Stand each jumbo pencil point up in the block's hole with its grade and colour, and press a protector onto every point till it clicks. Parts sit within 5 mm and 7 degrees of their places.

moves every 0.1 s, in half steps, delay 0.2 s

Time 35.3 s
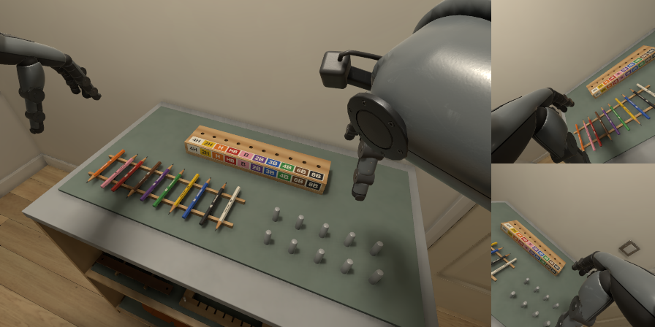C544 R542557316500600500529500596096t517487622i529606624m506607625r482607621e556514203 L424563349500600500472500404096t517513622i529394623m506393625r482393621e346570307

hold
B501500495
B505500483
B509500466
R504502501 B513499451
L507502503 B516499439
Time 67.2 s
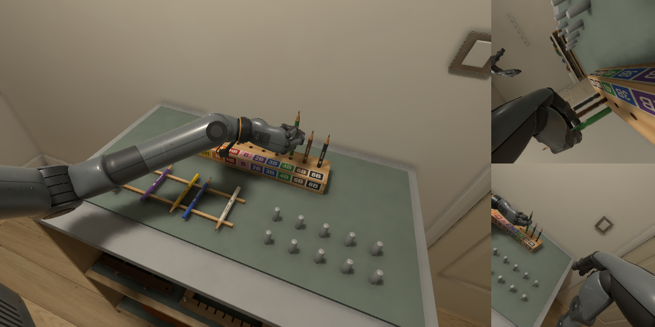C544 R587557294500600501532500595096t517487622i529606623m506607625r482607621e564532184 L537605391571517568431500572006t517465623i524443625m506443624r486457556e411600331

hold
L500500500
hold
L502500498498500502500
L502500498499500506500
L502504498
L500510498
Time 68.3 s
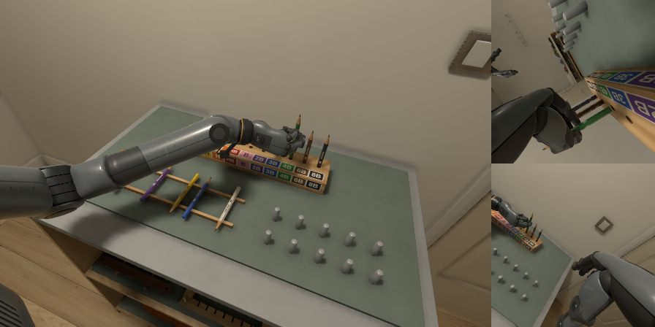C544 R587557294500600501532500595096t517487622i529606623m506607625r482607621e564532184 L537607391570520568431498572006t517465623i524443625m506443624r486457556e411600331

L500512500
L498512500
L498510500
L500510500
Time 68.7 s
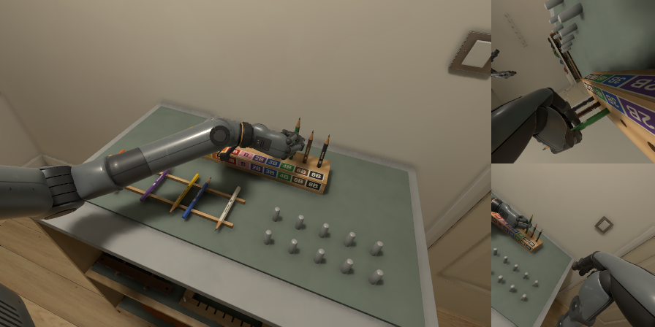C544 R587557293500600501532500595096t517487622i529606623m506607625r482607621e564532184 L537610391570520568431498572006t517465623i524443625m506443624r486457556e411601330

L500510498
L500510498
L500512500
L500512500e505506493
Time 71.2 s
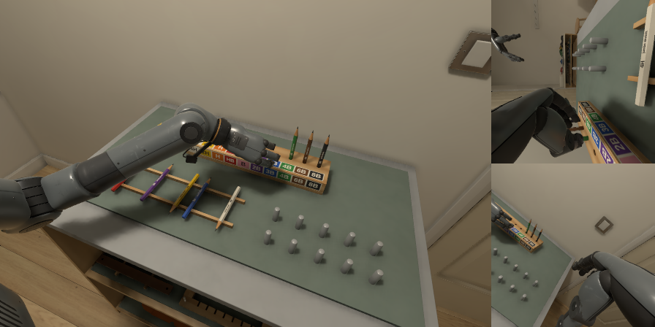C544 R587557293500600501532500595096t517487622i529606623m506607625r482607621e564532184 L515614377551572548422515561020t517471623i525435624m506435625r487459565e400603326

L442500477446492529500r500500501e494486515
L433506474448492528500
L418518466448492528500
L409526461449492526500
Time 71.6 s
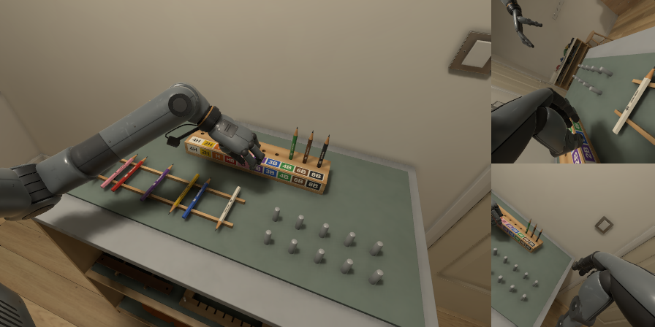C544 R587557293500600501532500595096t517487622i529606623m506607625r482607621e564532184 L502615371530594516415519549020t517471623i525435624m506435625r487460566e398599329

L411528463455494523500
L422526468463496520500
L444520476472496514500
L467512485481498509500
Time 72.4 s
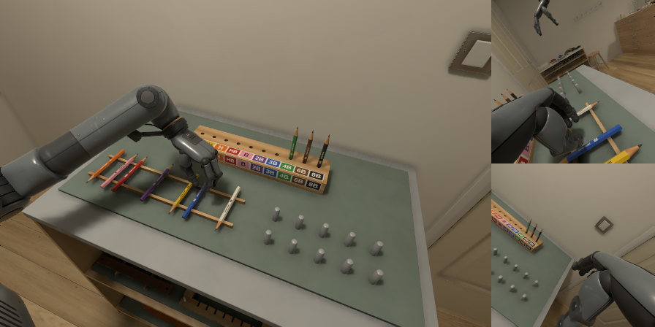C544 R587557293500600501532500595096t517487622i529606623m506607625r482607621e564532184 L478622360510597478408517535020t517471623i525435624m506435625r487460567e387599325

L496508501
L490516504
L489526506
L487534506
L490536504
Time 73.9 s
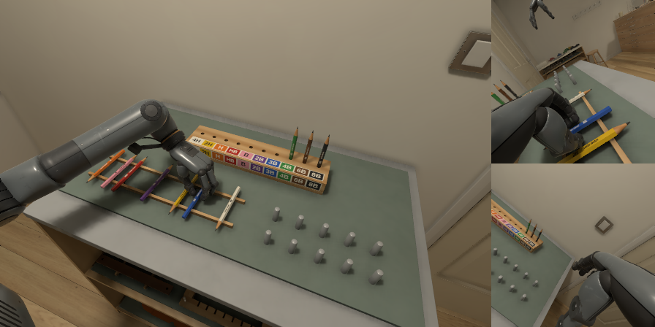C544 R587557293500600501532500595096t517487622i529606623m506607625r482607621e564532184 L475633361510597478408517535019t517471623i525435624m506436625r487460567e386600322

Lt500496500i500504500m500505500
Lt500496500m500505500
Lt500496500i500504500m500505500
Lt500501500i500504500m500500499
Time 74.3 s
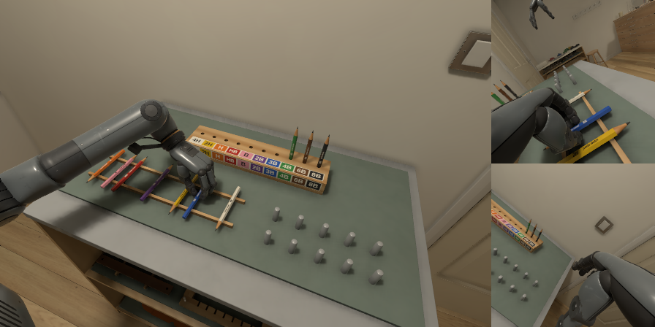C544 R587557293500600501532500595096t517487622i529606623m506607625r482607621e564532184 L475633361510597478408517535009t517466624i525440624m506441625r487460567e386600322

Li500504500
Lt500498499i500501500m500502499
Lt501493498m500504499r500500499
Lt501489497i500502499m500506498r500500497
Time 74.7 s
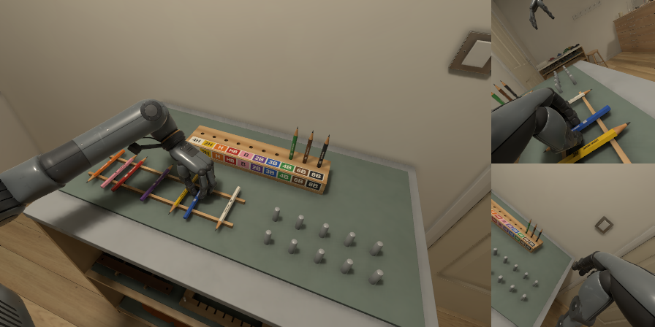C544 R587557293500600501532500595096t517487622i529606623m506607625r482607621e564532184 L475633361510597478408517535009t517467624i524442625m506442624r487460567e385600322

Lt501487497i500504499m500506498
L500496500t501489497i500505498m500507497r500500497
L500490500r500500497
L507478503504500497500r500500497
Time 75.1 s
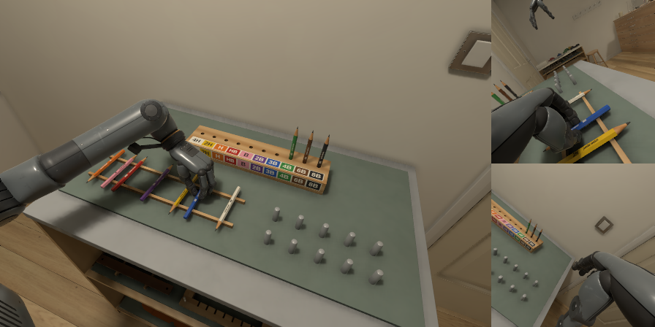C544 R587557293500600501532500595096t517487622i529606623m506607625r482607621e564532184 L475633361510597478408517535006t517464623i525441625m506442625r487460564e385600322

L515466508513502494500r500500497
L529454516524504486500
L544446524537506480500r500499497
L553444530547506475500
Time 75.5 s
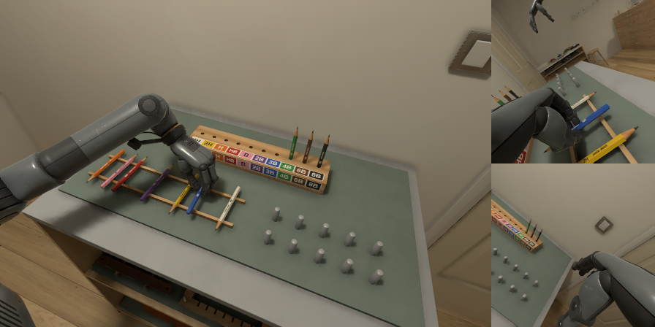C544 R587557294500600501532500595096t517487622i529606623m506607625r482607621e564532184 L478626363515598487410519538006t517464623i525441624m506443625r487459560e386599324

L560444533552506472500
L564446535556508469500r500499498e522510499
L566452534556508469500
L566462536556508469500
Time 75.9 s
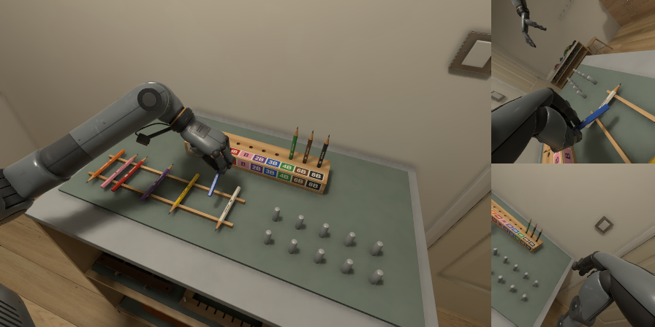C544 R587557293500600501532500595096t517487622i529606623m506607625r482607621e564532184 L492613372535591523416519551006t517464623i525441624m506443625r487458558e390600325

L565472539556508469500
L565482539556508469500
L565490539556508467500
L565494541556508469500
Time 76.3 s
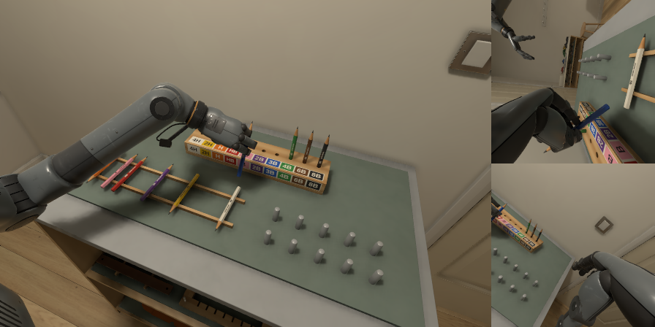C544 R587557293500600501532500595096t517487622i529606623m506607625r482607621e564532184 L507605381555564553424513563006t517464623i525441624m506443625r486458557e395603324

L563498541552506472500
L557504540543506475500e537504504
L548510537532504483500e536500511
L537512527519502489500
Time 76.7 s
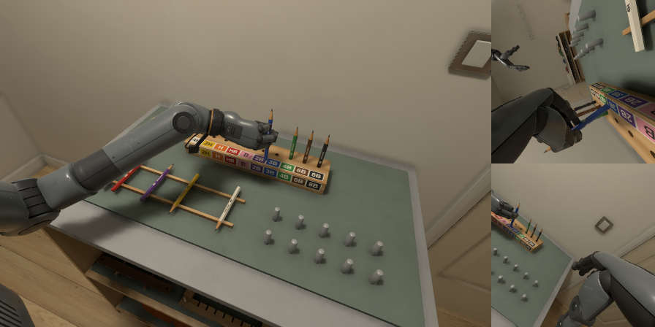C544 R587557293500600501532500595096t517487622i529606623m506607625r482607621e564532184 L521603390569527568429503571006t517464623i525441624m506443625r486458557e402604324

L523512517509502495500t500491497m500508496r500499500
L510508511
L503504504
L500500500
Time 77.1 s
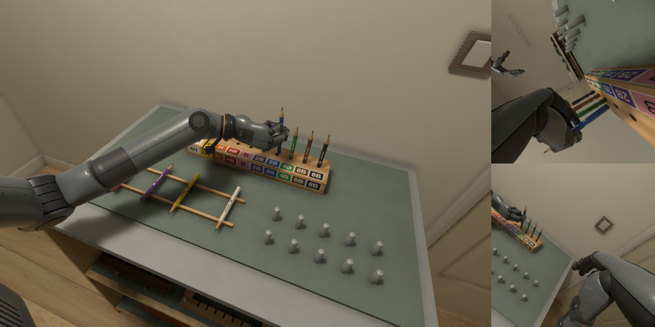C544 R587557293500600501532500595096t517487622i529606623m506607625r482607621e564532184 L527605395571517569430500572006t517465623i525442624m506443625r486457556e407603326

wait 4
L498500500
hold
hold
hold
L500500500505500503500
L502500500512500512500
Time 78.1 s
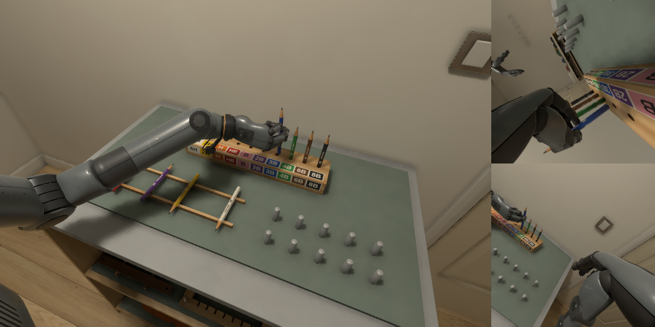C544 R587557293500600501532500595096t517487622i529606623m506607625r482607621e564532184 L527605395571518569430500572006t517465623i525442624m506443625r486457556e407603326

L502504500512500514500
L500508498
L500510498
L500512500
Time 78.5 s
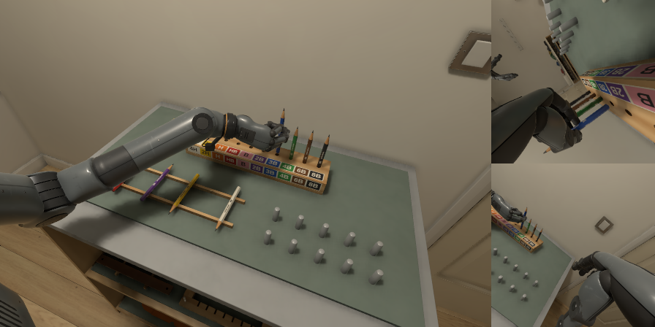C544 R587557293500600501532500595096t517487622i529606623m506607625r482607621e564532184 L527606395569518570431490571006t517465623i525442624m506443625r486457556e407603327

L500512500
L500512500
L500512500
L500512500
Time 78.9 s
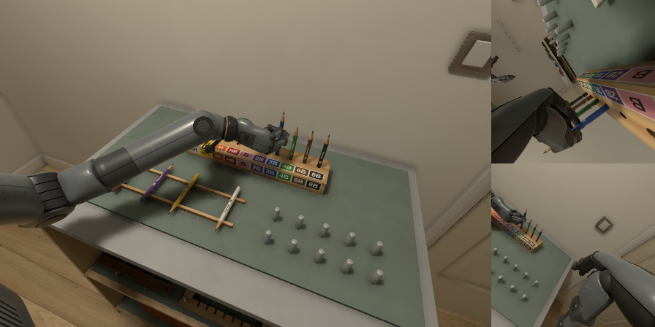C544 R587557294500600501532500595096t517487622i529606623m506607625r482607621e564532184 L527608395569518570431490571006t517465623i525442624m506443624r486457556e407603327

L500510498
L500510498
L500510500
L498510500
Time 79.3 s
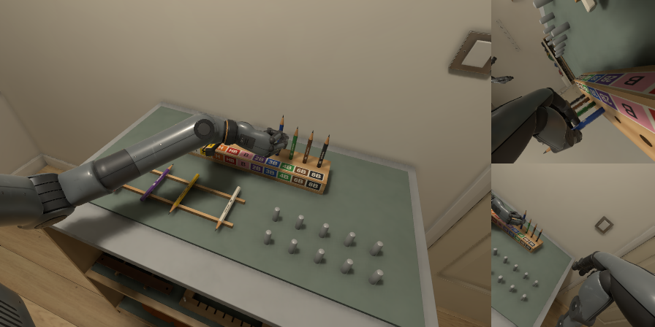C544 R587557293500600501532500595096t517487622i529606623m506607625r482607621e564532184 L527611395569518570431490571006t517465623i525442624m506443624r486457556e407603326

L498510500
L500512500
L500512500
L500510500
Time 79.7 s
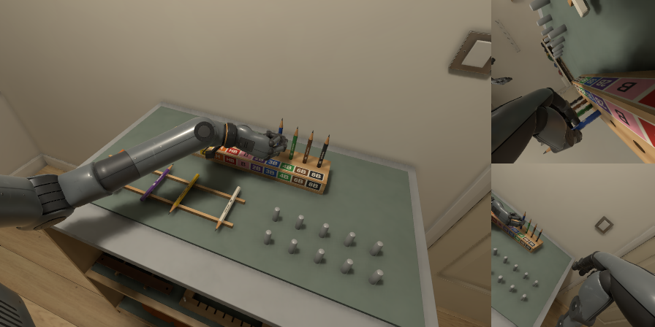C544 R587557293500600501532500595096t517487622i529606623m506607625r482607621e564532184 L527613395569518570431490571006t517465623i525442624m506443624r486457556e407603326

L500510500
L500510500
hold
hold
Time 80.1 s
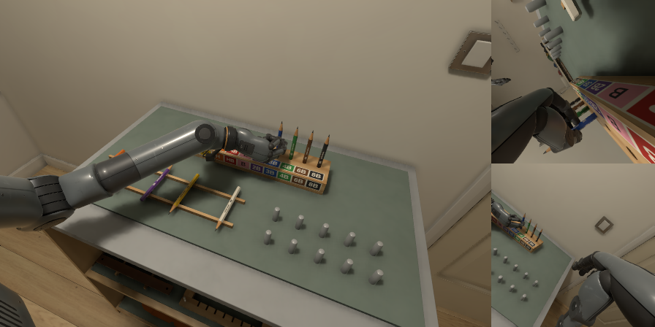C544 R587557293500600501532500595096t517487622i529606623m506607625r482607621e564532184 L527616395569518570431490571006t517465623i525442624m506443624r486457556e407604326

Lt500492498
Lt500496499i500502499m500504498
L498500498t500501500i500499500m500499500
L493498493
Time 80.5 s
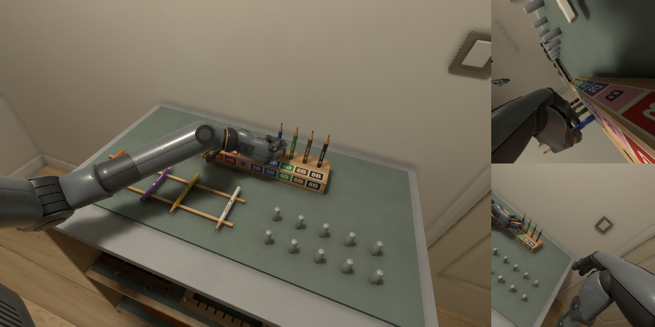C544 R587557293500600501532500595096t517487622i529606623m506607625r482607621e564532184 L527616395569518570431490571006t517465623i525442624m506443624r486457556e407604326

L486496488t500501500i500498500m500498500
L471494480496498503500t500502500i500498500m500498500
L455492473489498506500t500504500i500496500m500494500r500501502
L439492469477498510500t500505500i500495500m500494500r500501505
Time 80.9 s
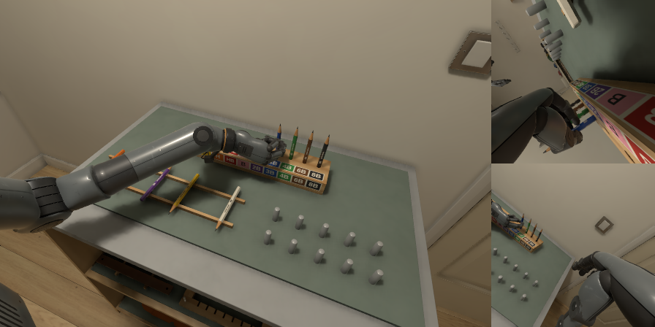C544 R587557293500600501532500595096t517487622i529606623m506607625r482607621e564532184 L525616393569519570431490571009t517466624i525440624m506442625r486457556e403605324

L424492469466496515500r500501505e448500478
L413492475454494519500r500501505
L408492480447492522500r500501505
L406494482445492525500r500501504
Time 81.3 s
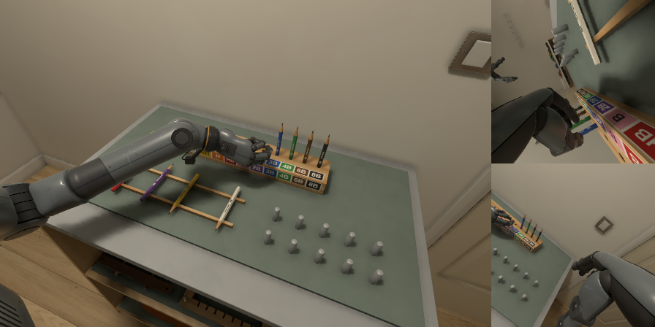C544 R587557293500600501532500595096t517487622i529606623m506607625r482607621e564532184 L510615386565539566429498571019t517471624i525435624m506436625r487458561e391604320

L406496482443492525500r500501503
L406500482443492525500
L404504484443492525500
L406510484443494523500r500500501
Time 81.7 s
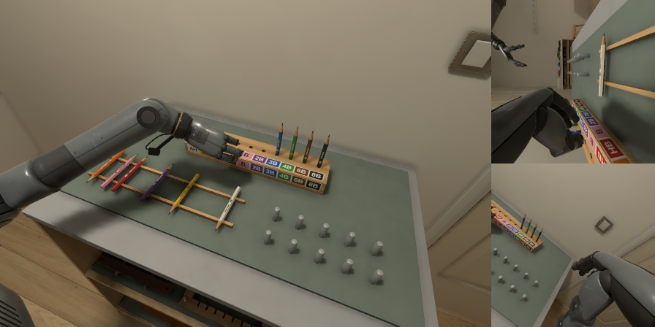C544 R587557294500600501532500595096t517487622i529606623m506607625r482607621e564532184 L489615381551573546423513563020t517472624i525435624m506435625r487459566e380598321

L407514486443494523500
L405516486441492525500
L407518486443492525500
L417518488449494522500
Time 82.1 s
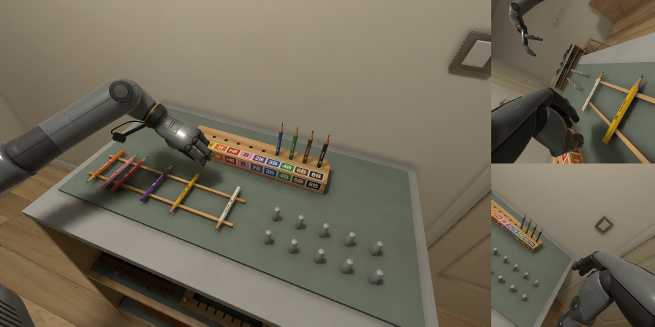C544 R587557293500600501532500595096t517487622i529606623m506607625r482607621e564532184 L468618377534593513417523550020t517472624i525435624m506435625r487460567e373592322

L428516491456494519500
L448510494468496513500
L469506495479498509500
L486502498
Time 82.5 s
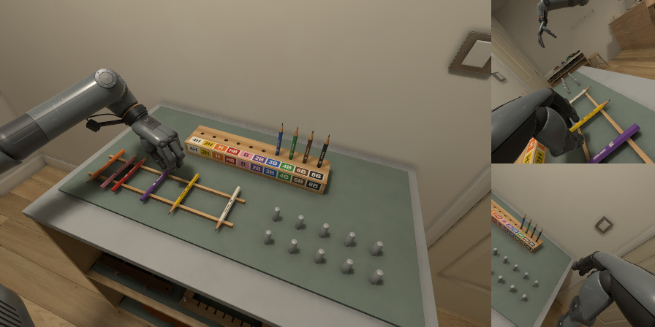C544 R587557294500600501532500595096t517487622i529606623m506607625r482607621e564532184 L450622373520596481411526537020t517472624i525435624m506435625r487460567e370589323

hold
L500500500
hold
hold
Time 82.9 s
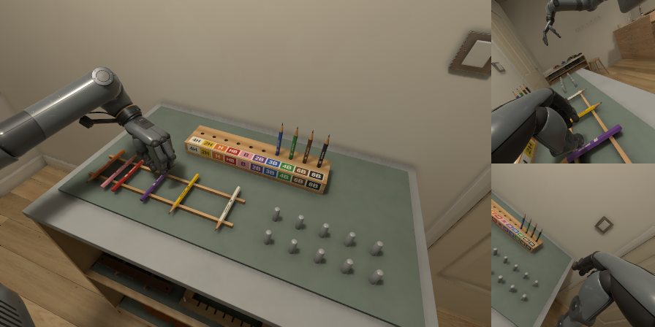C544 R587557293500600501532500595096t517487622i529606623m506607625r482607621e564532184 L447622372517595475410526535020t517472624i525435624m506435625r487460567e370588323

hold
L496508501
L492518503
L488530504500498500500
L486536504
L490534504
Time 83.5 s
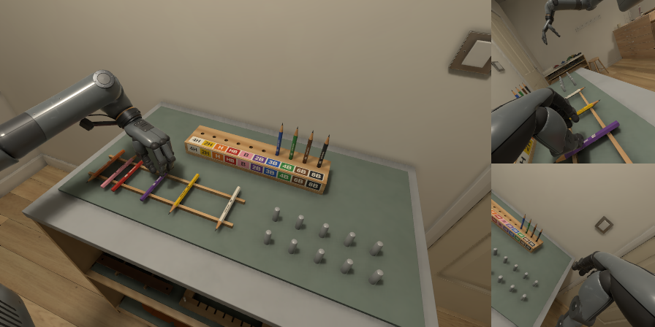C544 R587557293500600501532500595096t517487622i529606623m506607625r482607621e564532184 L446626373517595475410526534020t517472624i525435624m506435625r487460567e370589322

L496530503
L500520500500500500500
L500512500
L500506500
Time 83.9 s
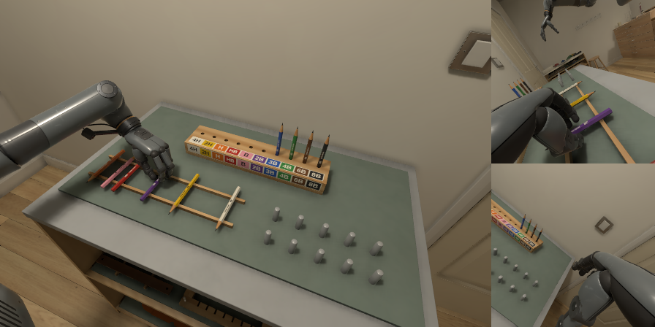C544 R587557294500600501532500595096t517487622i529606623m506607625r482607621e564532184 L444633373518595475410526534020t517472624i525435624m506435625r487460567e370591321

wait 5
L500498500
hold
hold
hold
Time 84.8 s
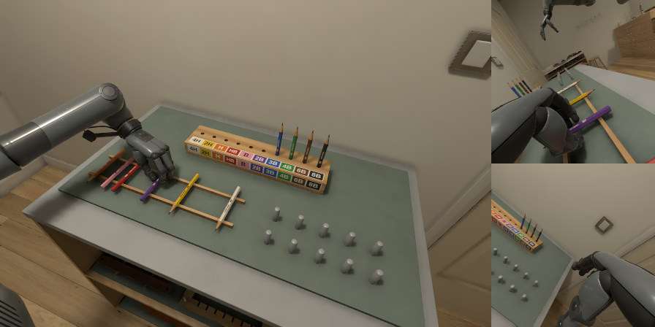C544 R587557293500600501532500595096t517487622i529606623m506607625r482607621e564532184 L445633373518595475410526534020t517472624i525435624m506435625r487460567e371591321

Lt500495500i500504500m500505500
hold
Lt500495500m500505500
Lt500495500i500504500m500505500
Lt500496500i500504500m500505500
Lt500498500i500504500m500501500
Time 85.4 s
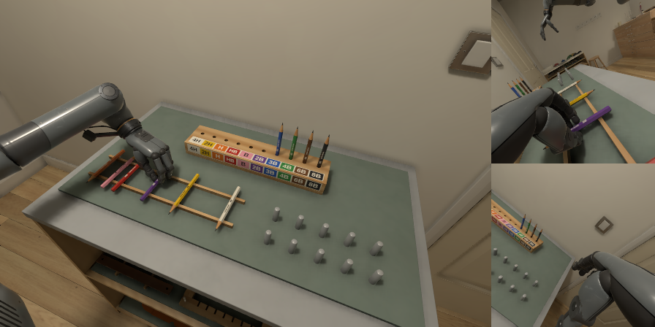C544 R587557293500600501532500595096t517487622i529606623m506607625r482607621e564532184 L445633373518595475410526534011t517467624i525439624m506440625r487460567e371591321

Li500501500m500502499
Lt500495498m500503498r500500499
Lt501490497i500502499m500505498r500500497
Lt501488496i500504498m500506497
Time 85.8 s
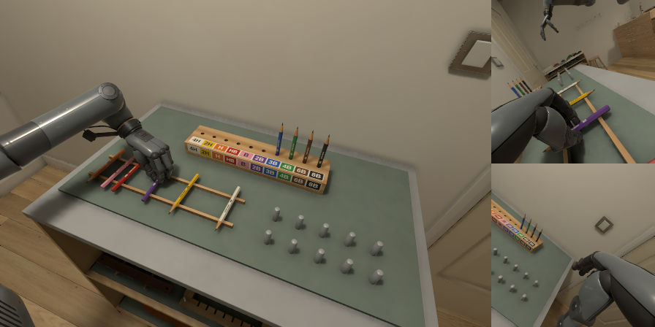C544 R587557293500600501532500595096t517487622i529606623m506607625r482607621e564532184 L445633373518595475410526534008t517466624i525441625m506442625r487460567e371591321

L500496500t501490497i500505498r500500497
L502490500r500500497
L508478501506500497500r500500497
L521464505513502494500r500500497
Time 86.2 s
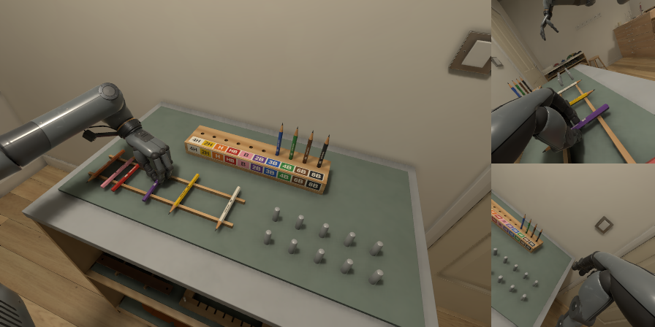C544 R587557294500600501532500595096t517487622i529606623m506607625r482607621e564532184 L445633373518595475410526534006t517464623i525440624m506442625r487460564e371591321

L540454510524502488500
L563448515537504480500m500506498r500500497
L580444518547504477500
L588444521553504474500
